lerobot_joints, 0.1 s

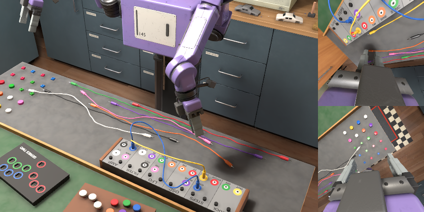R joints 66 117 138 127 66 103 -170, 353 -481 258, 39 -19 -90, -43 -90 0, 94. L joints 148 12 0 92 -19 -65 -14, 534 380 158, 6 34 -94, -71 -64 -28, 20. Torso joints 726. Base. Camera 1394 691 972, -70 -37 -62, -46 89 0
{"right_j1.pos": 65.6, "right_j2.pos": 117.0, "right_j3.pos": 138.3, "right_j4.pos": 126.9, "right_j5.pos": 65.9, "right_j6.pos": 103.1, "right_j7.pos": -170.4, "right_grip.pos": 100, "left_j1.pos": 148.3, "left_j2.pos": 12.2, "left_j3.pos": 0.3, "left_j4.pos": 92.4, "left_j5.pos": -19.5, "left_j6.pos": -65.4, "left_j7.pos": -13.6, "left_grip.pos": 21, "t1.pos": 726.1, "forward.pos": 0.0, "left.pos": 0.0, "turn_left.pos": 0.0}

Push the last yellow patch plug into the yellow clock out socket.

{"right_j1.pos": 65.7, "right_j2.pos": 117.1, "right_j3.pos": 138.3, "right_j4.pos": 126.8, "right_j5.pos": 66.0, "right_j6.pos": 103.0, "right_j7.pos": -170.5, "right_grip.pos": 100, "left_j1.pos": 142.3, "left_j2.pos": 5.5, "left_j3.pos": 3.2, "left_j4.pos": 89.2, "left_j5.pos": -19.6, "left_j6.pos": -71.4, "left_j7.pos": -14.4, "left_grip.pos": 21, "t1.pos": 726.1, "forward.pos": 0.1, "left.pos": 0.0, "turn_left.pos": 0.0}
